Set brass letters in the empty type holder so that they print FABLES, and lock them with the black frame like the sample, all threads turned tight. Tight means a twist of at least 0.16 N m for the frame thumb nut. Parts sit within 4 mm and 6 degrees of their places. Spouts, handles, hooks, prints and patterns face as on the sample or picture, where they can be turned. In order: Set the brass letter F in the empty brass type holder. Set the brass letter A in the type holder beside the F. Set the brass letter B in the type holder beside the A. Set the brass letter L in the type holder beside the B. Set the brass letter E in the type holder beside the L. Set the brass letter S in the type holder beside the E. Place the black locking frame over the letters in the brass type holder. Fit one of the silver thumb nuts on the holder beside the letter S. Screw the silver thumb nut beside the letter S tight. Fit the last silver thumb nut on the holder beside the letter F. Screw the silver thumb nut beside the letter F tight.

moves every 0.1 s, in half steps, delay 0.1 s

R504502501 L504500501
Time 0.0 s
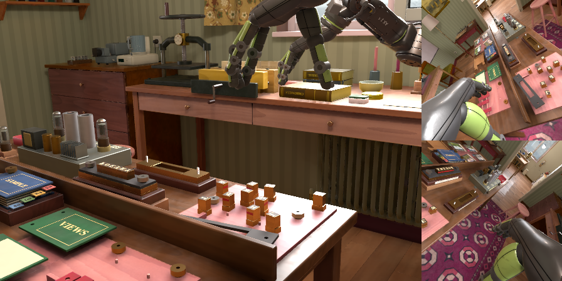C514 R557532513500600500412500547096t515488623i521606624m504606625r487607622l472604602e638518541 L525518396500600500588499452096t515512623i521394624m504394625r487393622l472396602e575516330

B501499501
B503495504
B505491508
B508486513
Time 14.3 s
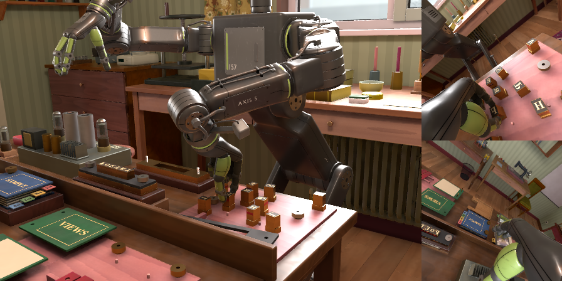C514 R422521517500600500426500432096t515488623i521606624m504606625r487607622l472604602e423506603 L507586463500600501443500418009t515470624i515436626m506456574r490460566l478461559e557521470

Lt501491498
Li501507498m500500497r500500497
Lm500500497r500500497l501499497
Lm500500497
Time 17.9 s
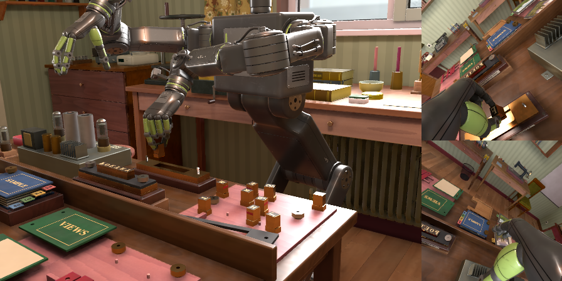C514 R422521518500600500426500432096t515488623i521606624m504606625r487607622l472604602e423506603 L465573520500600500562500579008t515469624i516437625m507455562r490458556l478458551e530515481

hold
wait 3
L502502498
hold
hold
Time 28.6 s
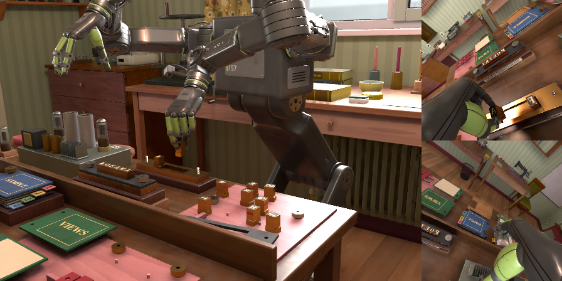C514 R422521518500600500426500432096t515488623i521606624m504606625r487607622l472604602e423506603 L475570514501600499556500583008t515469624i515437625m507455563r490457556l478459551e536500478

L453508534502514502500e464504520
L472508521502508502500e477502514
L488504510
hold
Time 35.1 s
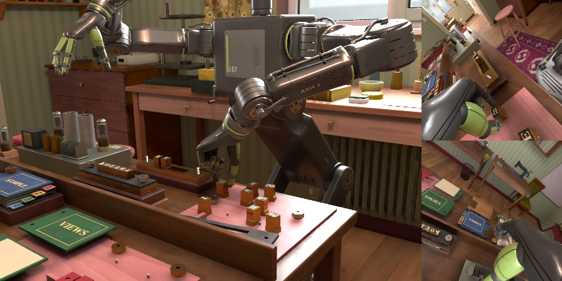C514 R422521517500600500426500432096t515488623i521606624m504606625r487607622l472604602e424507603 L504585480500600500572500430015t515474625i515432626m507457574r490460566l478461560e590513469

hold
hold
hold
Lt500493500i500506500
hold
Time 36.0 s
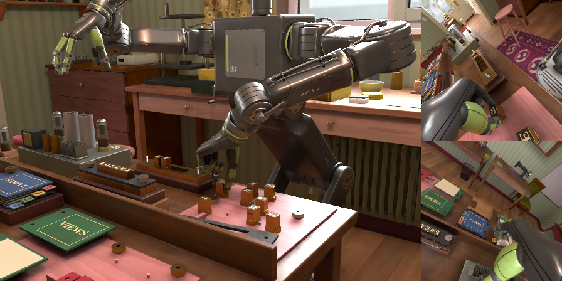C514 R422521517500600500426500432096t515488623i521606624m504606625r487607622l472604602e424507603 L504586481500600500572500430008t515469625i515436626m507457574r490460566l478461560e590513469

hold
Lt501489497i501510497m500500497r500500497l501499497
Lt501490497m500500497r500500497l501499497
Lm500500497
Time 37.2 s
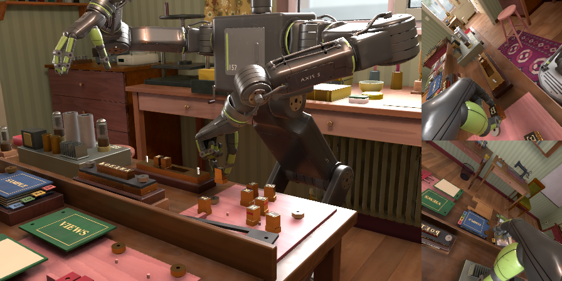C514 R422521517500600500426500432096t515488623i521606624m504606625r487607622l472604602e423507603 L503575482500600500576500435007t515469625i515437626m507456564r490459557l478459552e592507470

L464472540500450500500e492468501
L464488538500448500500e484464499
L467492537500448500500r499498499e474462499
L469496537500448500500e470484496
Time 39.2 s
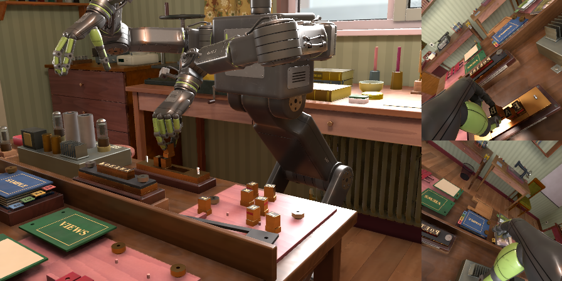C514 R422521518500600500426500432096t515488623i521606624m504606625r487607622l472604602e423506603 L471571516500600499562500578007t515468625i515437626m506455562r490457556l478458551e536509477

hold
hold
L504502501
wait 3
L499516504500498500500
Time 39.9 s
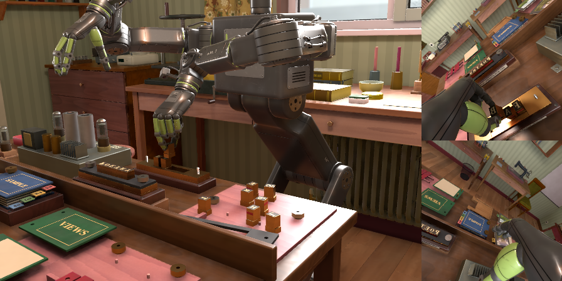C514 R422521518500600500426500432096t515488623i521606624m504606625r487607622l472604602e423506603 L472571516500600499562500578007t515468625i515437626m506455562r490457556l478458551e536510477

L497530506500496500500
L497532504500496500500
L500532502
L502532502
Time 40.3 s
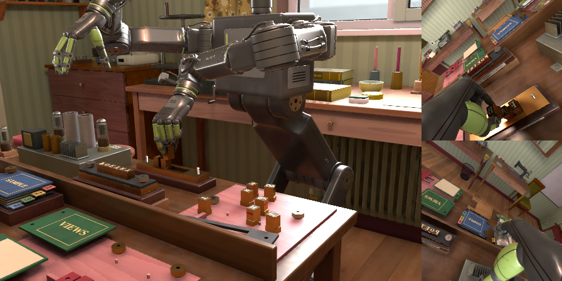C514 R422521518500600500426500432096t515488623i521606624m504606625r487607622l472604602e423506603 L471576516500600499560501580008t514469625i515438625m506455562r490457556l478458551e534513478

L502530502
L502536502500500498500t502491498i501508498m500500501r500500501
L502540502
L502540502m500500502r500501502l501500502
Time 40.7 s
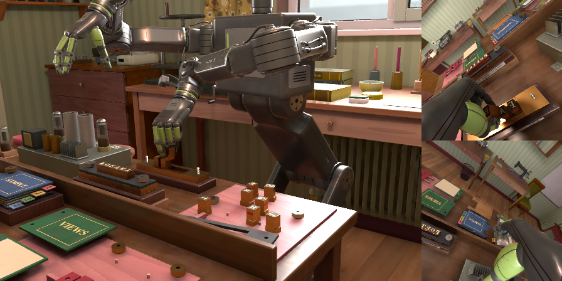C514 R423520518500600500427500432096t515488623i521606624m504606625r487607622l472604602e424506603 L471580516500600499560500580008t513469624i515437625m506455563r490457556l478458551e534515478

hold
L501500504t502490497i502511497l501500501
Lm500500499r500500499l500500499
hold
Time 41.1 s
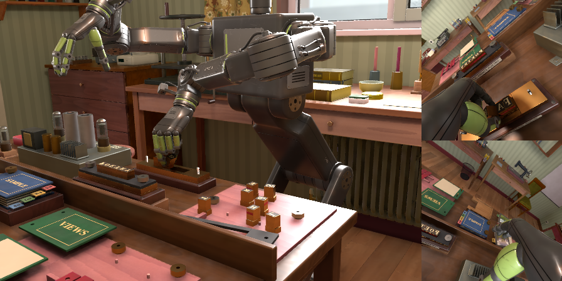C514 R422521518500600500426500432096t515488623i521606624m504606625r487607622l472604602e423506603 L471582516500600499560500580008t514469624i515437626m506456564r490458558l478459552e533516478

hold
hold
Lt500490498m500499500r500499499
hold
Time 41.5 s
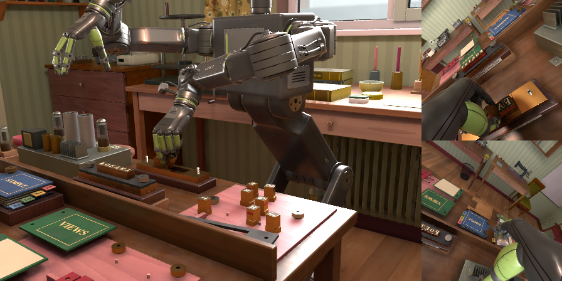C514 R422521518500600500426500432096t515488623i521606624m504606625r487607622l472604602e423506603 L471582516500600499560500580008t514469624i516437626m506455563r490458557l478459551e533516478

hold
L504496499
L507488495
L514484490495500495500e502478498
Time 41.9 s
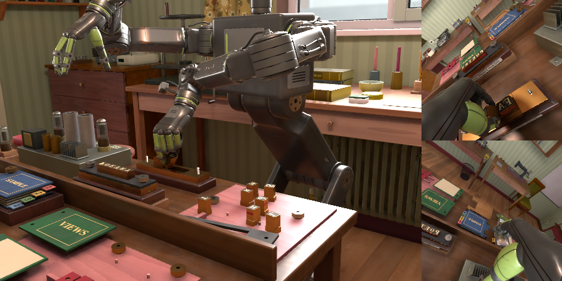C514 R422521518500600500426500432096t515488623i521606624m504606625r487607622l472604602e423506603 L471580516500600500560500580008t513469625i516437626m506455563r490457556l478459551e534516478

L523488486486500485500e491470502
L527494485482500478500
L523496484478500476500
L521500486476500473500
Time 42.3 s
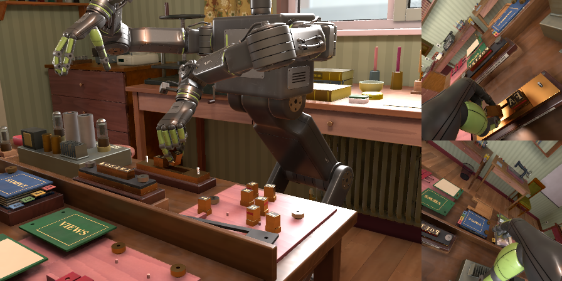C514 R422521518500600500426500432096t515488623i521606624m504606625r487607622l472604602e423506603 L476578512514598487561502579008t513469625i516437626m506455563r490457556l478459551e531511480

L521502488476500473500e465476524
L523504488476500473500e465464526
L523504486478500476500e466466528
L523508486481500480500
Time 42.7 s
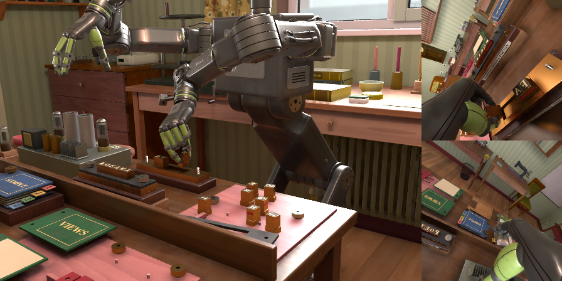C514 R422521518500600500426500432096t515488623i521606624m504606625r487607622l472604602e423506603 L482579508532590471561504579008t513469625i516437626m506455563r490457556l478459551e524506485

L519510487486500485500
L514510492492500490500
L507504497
hold
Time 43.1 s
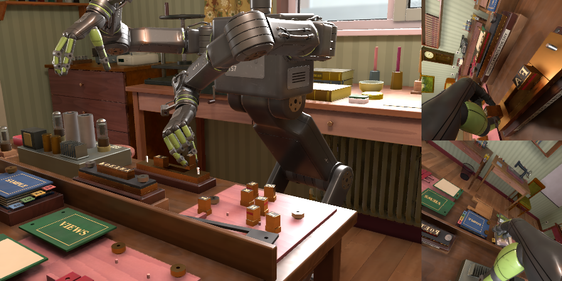C514 R422521518500600500427500432096t515488623i521606624m504606625r487607622l472604602e423506603 L484580506539585465562505579008t513469625i516437626m506455563r490457556l478459551e522506486

L502500500
hold
L502504500
L502510500
L502512500
L502512500
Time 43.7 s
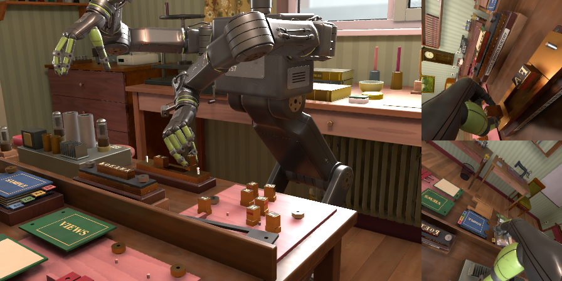C514 R422521518500600500426500432096t515488623i521606624m504606625r487607622l472604602e423506603 L484581506538585465562505579008t513469625i516437626m506455563r490457556l478459551e522507487

L502508500
hold
hold
L502502500t502493498i501507498
Lt500498500i500502500
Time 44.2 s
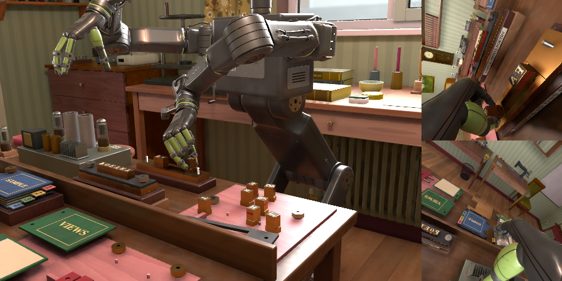C514 R422521518500600500426500432096t515488623i521606624m504606625r487607622l472604602e423506603 L484582506538585465562505579008t513469625i516437626m506455563r490457556l478459551e522508487

Lt500501500i500499500
Lt500503500i500497500
Lt500506500i500495500r500500501
Lt501508499i499492499m500499503r500500503l500501504
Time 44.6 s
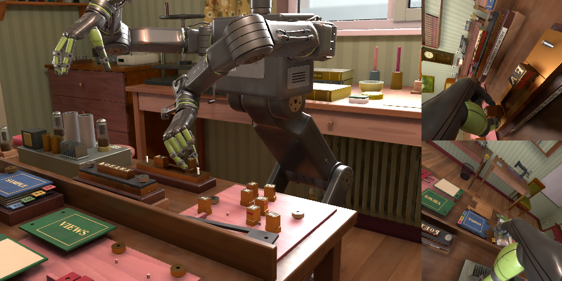C514 R422521518500600500426500432096t515488623i521606624m504606625r487607622l472604602e423506603 L484582506538585465562505579012t513471625i516434626m506455563r490457556l478459551e522508487

Lt502505500i500496500m500502507r500502506l500501503
Li500499500m500502507r500501503l501502506
Lt501500500i500501500m500502507r500503504l501501504
Lm500500502r500502504l500500503
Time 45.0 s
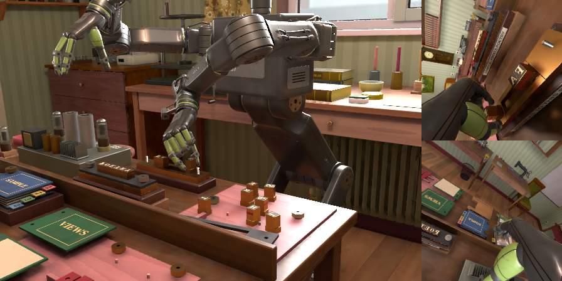C514 R422521518500600500426500432096t515488623i521606624m504606625r487607622l472604602e423506603 L484582506538585465562505579019t514477625i515429626m506457570r490458561l478461556e522508487

Lm500500502l500500502
Lm500500502r500500502
Lr500499502
L502500500502500502500l501500501
L505498497512500512500
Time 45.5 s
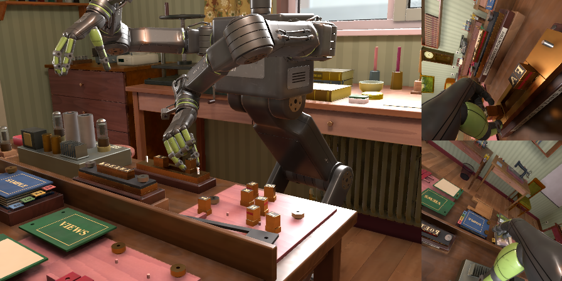C514 R422521518500600500426500432096t515488623i521606624m504606625r487607622l472604602e423506603 L484582506538585465562505579019t515477624i515430625m506457573r490460565l478461559e522508487

L507494493520500524500
L512490492525502529500
L511490494525502529500e574484455
L509492494525502529500
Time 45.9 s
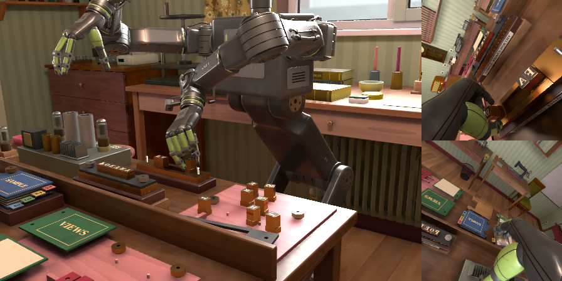C514 R422521518500600500426500432096t515488623i521606624m504606625r487607622l472604602e423506603 L485581505523595478562503579019t515477624i515430625m506457574r490459566l479461560e535506478

L509494494525502527500
L509496494526500525500
L507496493522500522500
L505498497514500515500
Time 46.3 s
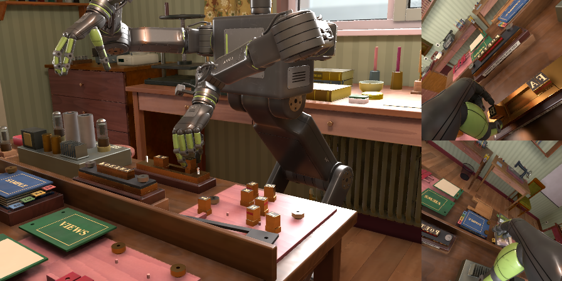C514 R422521518500600500426500432096t515488623i521606624m504606625r487607622l472604602e423506603 L486579504506600494562501579019t515477624i515430625m506457574r490459566l479461560e547507472

hold
hold
hold
L502500502498502500500t501498500i500501500
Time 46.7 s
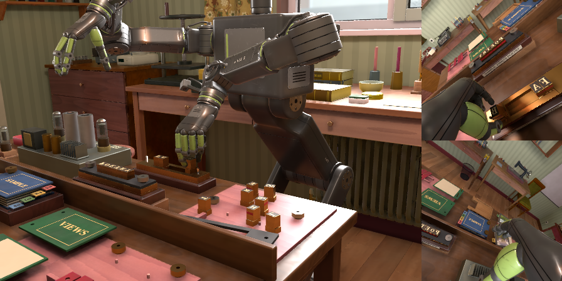C514 R422521518500600500426500432096t515488623i521606624m504606625r487607622l472604602e423506603 L486579504500600501562500579019t515477624i515430625m506457574r490459566l479461560e553508470

L501500504498506500500t501496499i500503499r500500499
L499500506498508500500t501492499i501507499m500499498r500500497l500500498
L499500504498506500500t500499500i500501500m500499501r500500499l500501500
Lt500496499i500504499m500500499r500500499l500500499
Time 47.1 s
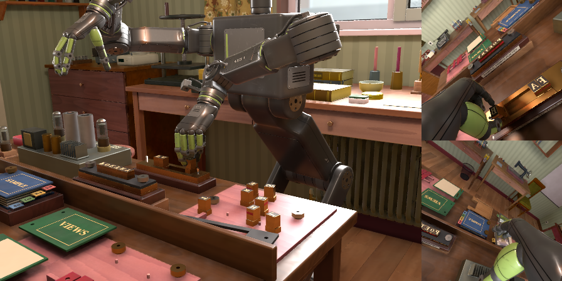C514 R422521518500600500426500432096t515488623i521606624m504606625r487607622l472604602e423506603 L486579504500600499565500576011t516472624i516434625m506456573r490460565l479461559e553508470

Lt499503501i499498501m500500502r500500502l500500501
Lm500500501r500500501
Lt500501501
Lt500494500i500505500
Li500506500
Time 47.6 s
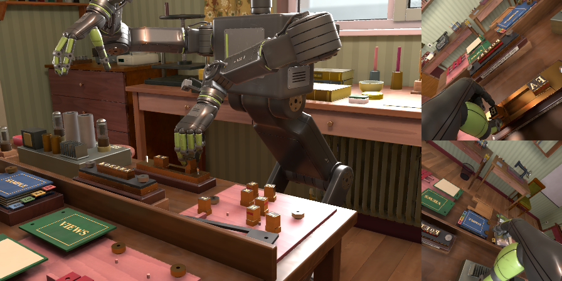C514 R422521518500600500426500432096t515488623i521606624m504606625r487607622l472604602e423506603 L486578504500600499565501576014t515473625i515432626m506456574r490460566l479461560e553508470

Lt500494500i500506500
Lt500499499i500503499
Lt501494498i501507498m500500499r500500499l500500499
Lt501491497i502510497m500500497r500500497l501500497
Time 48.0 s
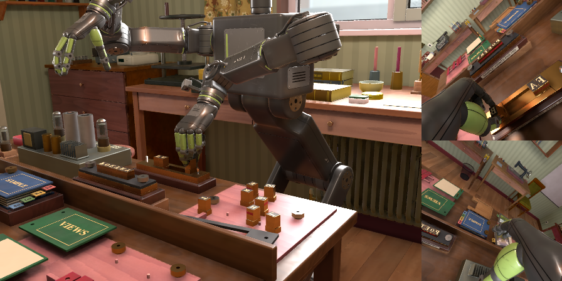C514 R422521518500600500426500432096t515488623i521606624m504606625r487607622l472604602e423506603 L486578505500600499565500576008t515470624i515437626m506456574r490460566l478461559e553508470

Li501508498
Lt501491498i501508498m500500497r500500497l501499497
Lm500500497r500500497l501500498
Lm500500497l500500498
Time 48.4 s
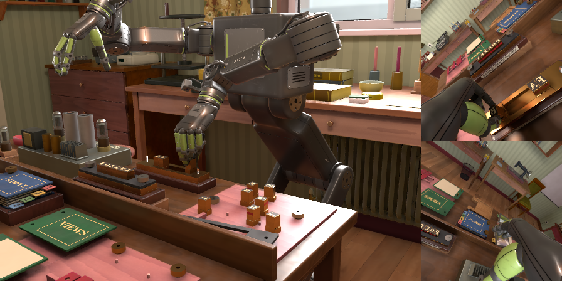C514 R422521518500600500426500432096t515488623i521606624m504606625r487607622l472604602e423506603 L486578504500600499565500576007t515469624i515437626m507456570r490460562l479460556e553508470

Lm500500497r500500497l500500498
L500492502
L497478506m500500497r500499497l500499498
L485470516500498500500e480472507
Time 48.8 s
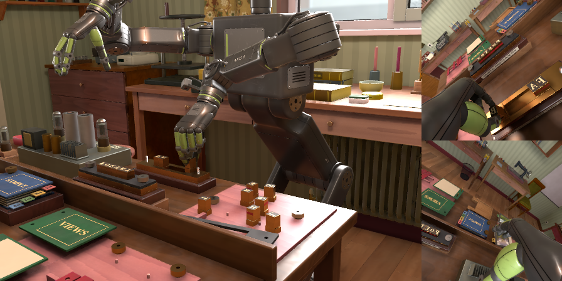C514 R422521517500600500426500432096t515488623i521606624m504606625r487607622l472604602e423506603 L485576505500600499565501576007t515469624i515437626m507456567r490460559l479460553e553507470

L468476529m500500497l500499498
L455484536500496500500i501509497m500500497r500499498
L448492541
L452496538500496500500
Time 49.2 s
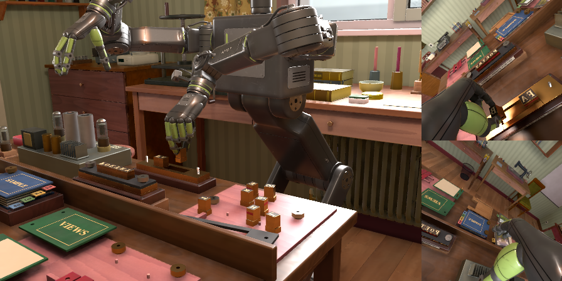C514 R422521518500600500426500432096t515488623i521606624m504606625r487607622l472604602e423506603 L477572512500600499564500577007t515469624i515437625m507456563r490458556l478459551e541504475

L466500528m500499499r499498499l500499499
L483502517e477494512
L495502507
hold
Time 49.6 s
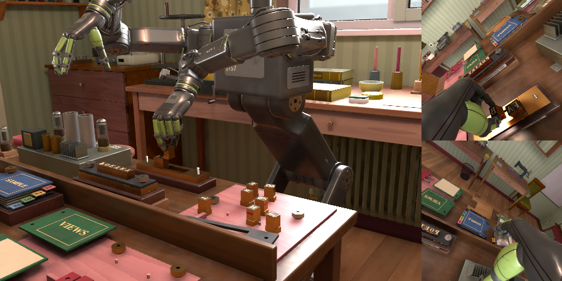C514 R422521518500600500426500432096t515488623i521606624m504606625r487607622l472604602e423506603 L471572516501600499563500578008t515469624i515437625m507455562r490457555l478458551e534504478

hold
L502502500
L500516500
L498528502
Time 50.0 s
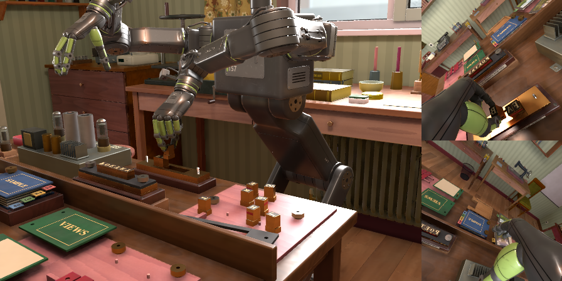C514 R422521518500600500426500432096t515488623i521606624m504606625r487607622l472604602e423506603 L471573516501600499563500578008t515469624i515437625m507455562r490457555l478458551e534504478

L500528502500500502500
L500524502
L502520500
L502520500
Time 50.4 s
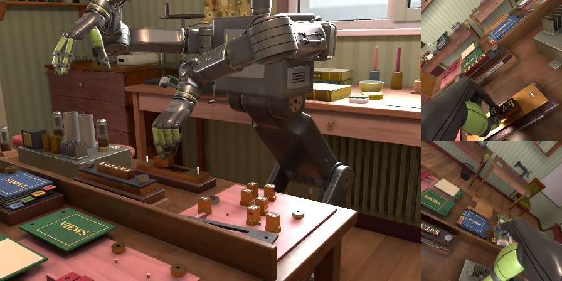C514 R422521518500600500426500432096t515488623i521606624m504606625r487607622l472604602e423506603 L471579516500600499563501578008t515469624i515437625m507455562r490457555l478458551e533509478

L502518502
L500516502
L500510502
hold
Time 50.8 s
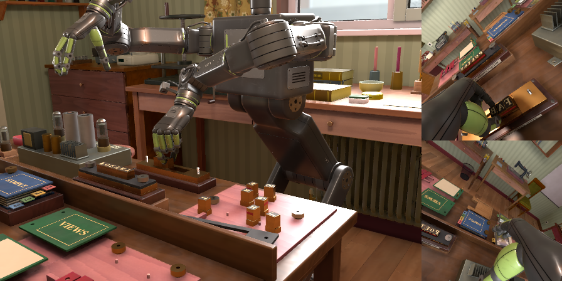C514 R422521518500600500426500432096t515488623i521606624m504606625r487607622l472604602e423506603 L471582516500600499563501578008t515469624i515437625m507455562r490457555l478458551e533511479

L502502500
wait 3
Lt500496499i501504499
Lt500501500i500501500
Lt500502500i500498500
Lt500504500i500496500
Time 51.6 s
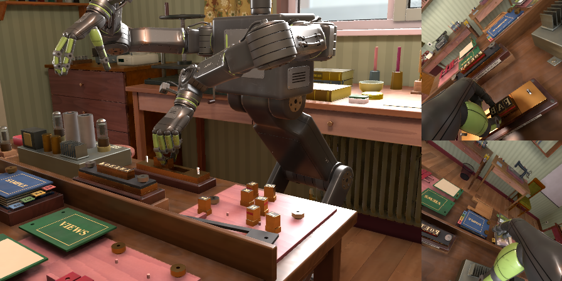C514 R422521518500600500426500432096t515488623i521606624m504606625r487607622l472604602e423506603 L471582516500600499563501578009t515470624i515437625m507455562r490457555l478458551e533511479

hold
Lt500503500m500500501r500501501l500500501
Lm500501505r500502504l500502504
Lm500502507l500501503
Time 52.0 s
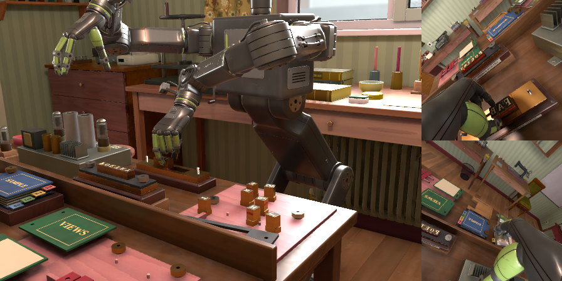C514 R422521518500600500426500432096t515488623i521606624m504606625r487607622l472604602e423506603 L471582516500600499563501578015t515474624i515433625m507455563r490457556l478458551e533511479

Lm500502508r500501506l501501504
Lm500500505
Lm499499504r500500504l501502504
Lm499500502
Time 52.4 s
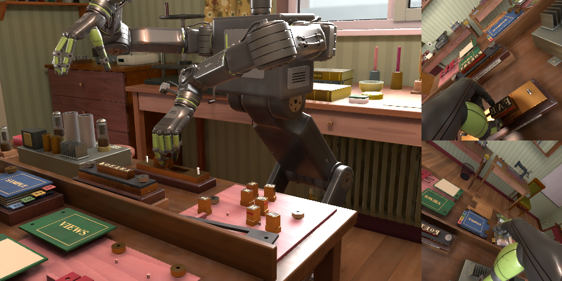C514 R422521518500600500426500432096t515488623i521606624m504606625r487607622l472604602e423506603 L471582516500600499563501578014t515474624i515432625m507457571r490459562l478460556e533511479

Lm500500502r500500502l501501503
L502492500r500500502
L504476499e504472499
L513466486500496500500r500501501e518464491
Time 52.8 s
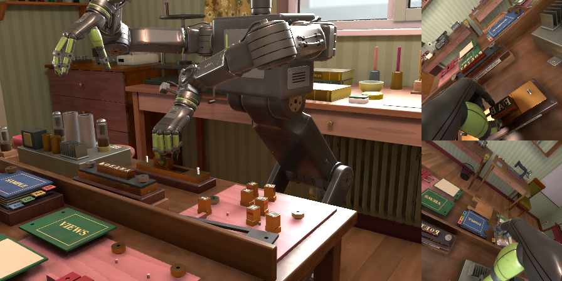C514 R422521518500600500426500432096t515488623i521606624m504606625r487607622l472604602e423506603 L471580516500600499563501578015t515474624i515432625m507457574r490459565l479461559e533509478

L524466468500492500500
L541476445500484500500
L556484427500474500500
L565492414500466500500
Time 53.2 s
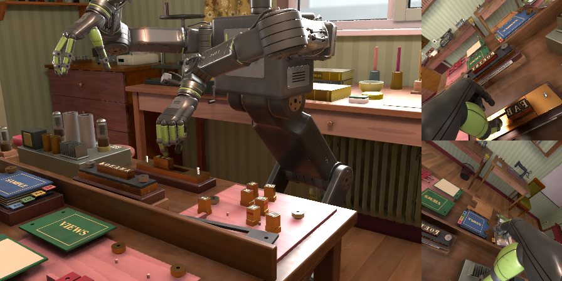C514 R422521518500600500426500432096t515488623i521606624m504606625r487607622l472604602e423506603 L475574509500600499558501582015t515474624i515432625m507457574r490460566l479461559e540505475

L565498412500460500500e573492477
L565500412500454500500e570492483
L563500412500450500500e561496489
L565502414500446498500e561502489
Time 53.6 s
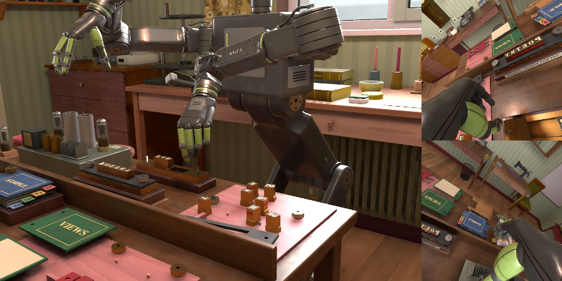C514 R422521517500600500426500432096t515488623i521606624m504606625r487607622l472604602e423507603 L490573488500600500527500596015t515474624i515432625m507457574r490460566l479461559e560505469

L565498414500444500500e554500494
L565502414500444500500e552502495
L563500414500446500500e551500497
L563500412498448500500e543504500
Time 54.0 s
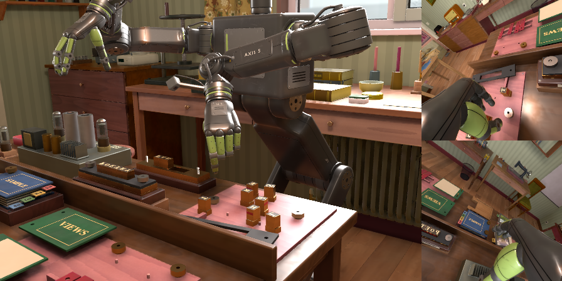C514 R422520517500600500426500432096t515488623i521606624m504606625r487607622l472604602e423506603 L504573469500600500486500599015t515474624i515432625m507457574r490460566l479461559e572505468

L565500414498450500500e540502501
L563498414500452500500
L563500414500456500500
L557500421500466500500
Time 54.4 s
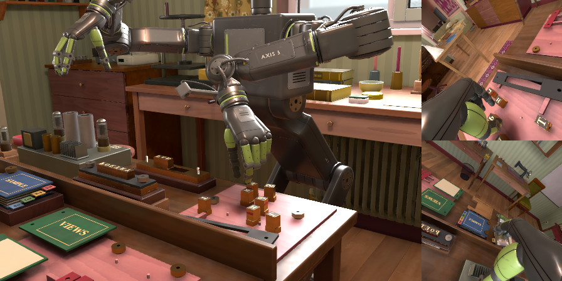C514 R422521517500600500426500432096t515488623i521606624m504606625r487607622l472604602e423506603 L517572449500600500451500587015t515474624i515432625m507457574r490460566l479461559e581507468

L551506434498476500500
L535512454498484500500
L519518475498490500500
L508518491498494500500
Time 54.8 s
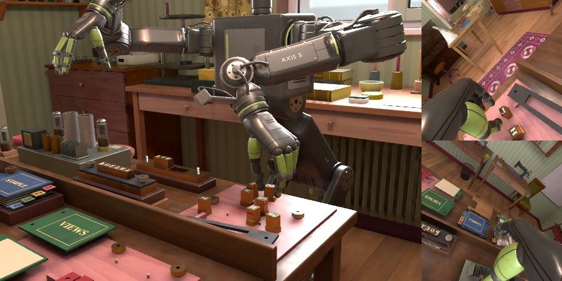C514 R423521517500600500427500432096t515488623i521606624m504606625r487607622l472604602e423506603 L526574436500600500437500578015t515474624i515432625m507457574r490460566l479461559e585509469

L502510498e496496499
Le498494500
L499500504500500500500
L501502504
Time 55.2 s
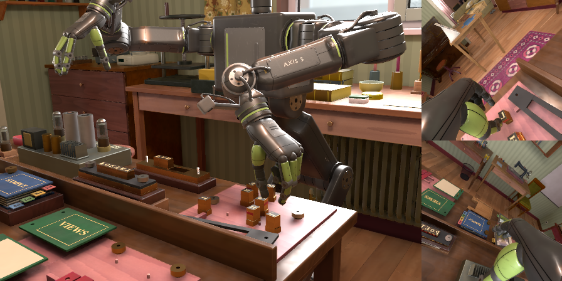C514 R422521517500600500426500432096t515488623i521606624m504606625r487607622l472604602e423506603 L527576435500600500436500577015t515474624i515432625m507457574r490460566l479461559e584508468

L502508502
L501520504
L501532504
L499538504
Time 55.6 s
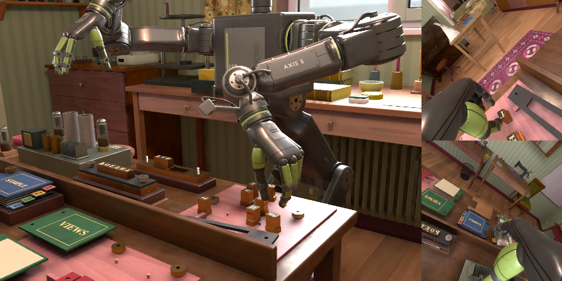C514 R422521517500600500426500432096t515488623i521606624m504606625r487607622l472604602e423506603 L527578435500600500436500577015t515474624i515432625m507457574r490460566l479461559e584509468

L502536502
L502528502500500500500
L499518504
L499508504
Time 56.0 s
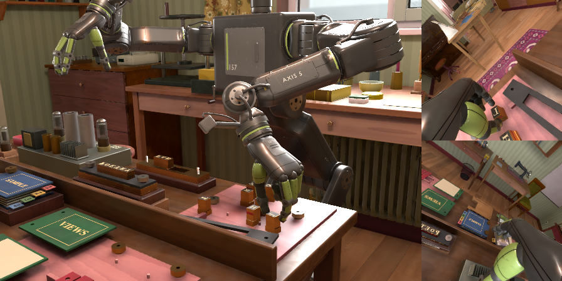C514 R422521517500600500426500432096t515488623i521606624m504606625r487607622l472604602e423506603 L527586436500600500436500577015t515474624i515432625m507457574r490460566l479461559e583512468

L500502502500500500500
hold
hold
hold
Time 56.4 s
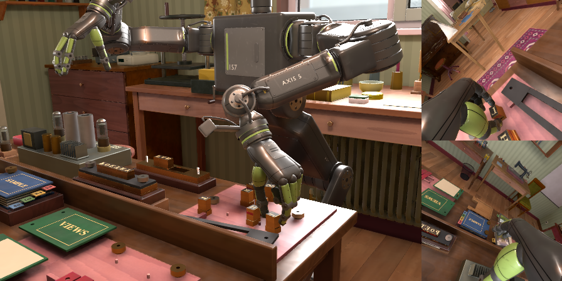C514 R422521517500600500426500432096t515488623i521606624m504606625r487607622l472604602e423506603 L527586436500600500436500577015t515474624i515432625m507457574r490460566l479461559e582513468

hold
L499500504
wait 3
Lt500495500i500505500
L500500502
Lt500495500i500505500
Lt500495500i500506500
